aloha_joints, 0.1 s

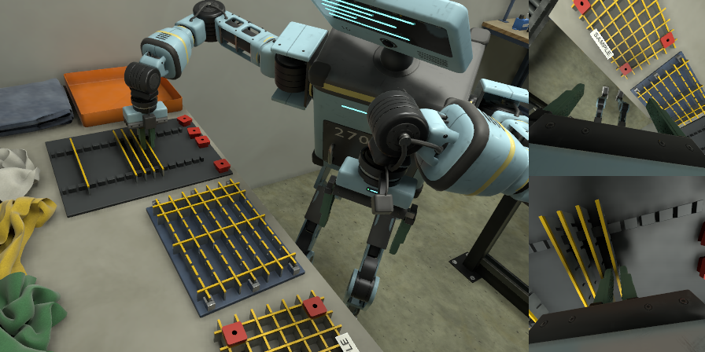R joints 103 114 -88 115 90 -75 -54, 268 -596 36, 0 -1 -100, -82 57 -1, 13. L joints 133 16 -78 78 99 -107 65, 540 59 257, 0 0 -100, 0 -100 0, 110. Torso joints 363. Base. Camera 1065 76 730, -74 -28 -61, -42 90 10
[2.315, 0.271, -1.368, 1.368, 1.731, -1.865, 1.143, 1.00, 1.805, 1.983, -1.543, 2.001, 1.564, -1.303, -0.945, 0.12, 0.363, 0.000, 0.000, 0.000]

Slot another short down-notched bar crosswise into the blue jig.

[2.315, 0.271, -1.368, 1.368, 1.731, -1.865, 1.143, 1.00, 1.804, 1.983, -1.543, 2.001, 1.564, -1.303, -0.945, 0.00, 0.363, 0.000, 0.000, 0.000]
